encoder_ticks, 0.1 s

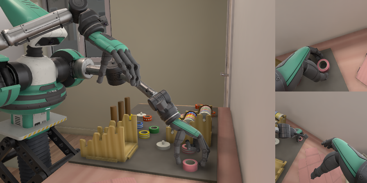R joints 120 50 -82 99 -100 88 -132, 553 -184 1158, 0 0 -100, 100 0 0, 96, tips 15 -12 123, 21 106 124, 4 106 125, -13 107 122, -28 104 102. L joints 97 -3 -111 38 79 -41 74, 729 -58 883, 8 -35 -94, -97 -22 0, 57, tips 15 -11 125, 24 -85 126, 6 -81 125, -10 -40 66, -21 -39 60. Torso joints 227. Base. Camera 878 -763 1260, -41 89 -20, 91 41 -4
3410,2612,1118,3170,905,3047,551,96,15,-12,123,21,106,124,4,106,125,-13,107,122,-28,104,102,3157,2018,786,2481,2952,1577,2885,57,15,-11,125,24,-85,126,6,-81,125,-10,-40,66,-21,-39,60,227,0,0,2048

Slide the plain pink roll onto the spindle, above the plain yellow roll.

3410,2612,1118,3170,905,3048,551,96,15,-12,123,21,106,124,4,106,125,-13,107,122,-28,104,102,3142,2014,804,2471,2928,1573,2890,50,15,-15,125,24,-82,126,6,-76,125,-10,-40,65,-21,-39,60,227,0,0,2048
